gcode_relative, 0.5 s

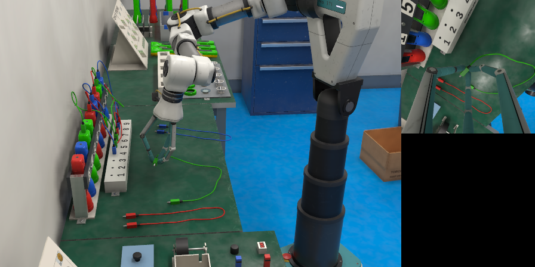R 553 -123 102, 20 -11 -97, -91 35 -23, 7, tips 0 -14 199, 6 5 197, -7 4 198. Base. Camera 1041 1111 863, -41 -79 -45, -89 46 0

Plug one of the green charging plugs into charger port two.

G91 G1 X21.8 Y-30.3 Z4.3 A-19.5 B1.0 C33.4 S6.5
